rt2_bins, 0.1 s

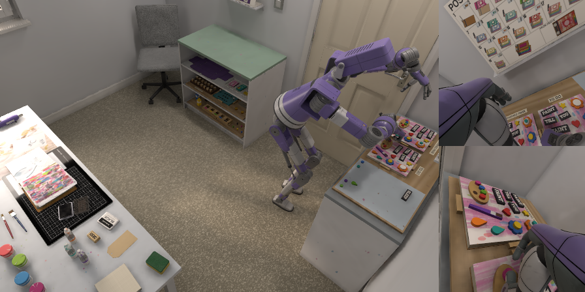R 497 159 44, 0 0 -100, 84 55 0, 11, tips 17 28 106, 17 66 108, 6 43 74, -10 40 65. L 476 162 399, 0 0 -100, -100 0 0, 96, tips 15 12 123, 21 -106 124, 4 -106 125, -13 -107 122. Base. Camera 321 -1618 1440, -37 59 -72, 84 54 1

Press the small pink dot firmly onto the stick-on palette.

0 128 128 128 128 128 128 225 128 128 128 128 128 128 128 128 128 128 128 128 128 128 128 128 128 128 0 128 128 128 128 128 128 128 128 128 128 128 128 128 128 128
